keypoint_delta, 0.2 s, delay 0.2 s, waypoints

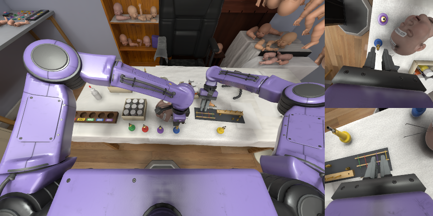R 259 583 360, -8 87 -48, -99 -1 15, 14. L 69 507 236, -1 100 -1, 0 1 100, 22. Base. Head 0 58. Camera 652, 0 85 53, 100 0 0

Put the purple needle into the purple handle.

R504519509509498497508499493 L516506499502500502501500502 B500500500 E500499
